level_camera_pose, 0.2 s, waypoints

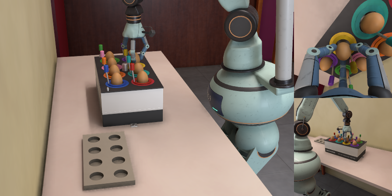R -56 475 1480, 1 100 0, -91 1 -42, 38, tips 0 -26 147, 24 14 146, -23 14 146. Base. Camera 655, 0 41 91, 100 1 0
R486619620501600500409501458038t500500500i500500500m500500500 B500500500

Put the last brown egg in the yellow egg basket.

R486620620501600500409501458023t500507498i493495497m508495497
